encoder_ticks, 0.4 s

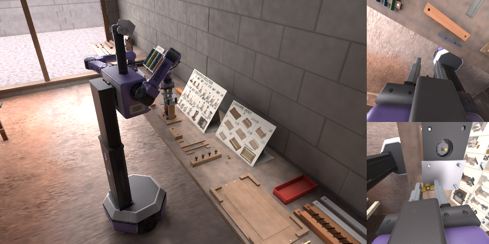R joints 136 0 50 105 121 61 142, 396 31 241, 0 0 -100, 100 3 0, 31. L joints 84 111 97 121 -52 -110 55, 328 500 254, 0 0 -100, 17 -98 0, 34. Torso joints 811. Base. Camera -543 -1534 1131, 48 70 -52, 82 -57 -1
3593,2045,2618,3242,3424,2739,3667,31,3005,3314,3156,3424,1457,797,2678,34,811,0,0,2048

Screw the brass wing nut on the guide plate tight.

3554,2073,2652,3241,3347,2783,3242,43,3005,3315,3156,3424,1458,796,2679,34,810,0,0,2048
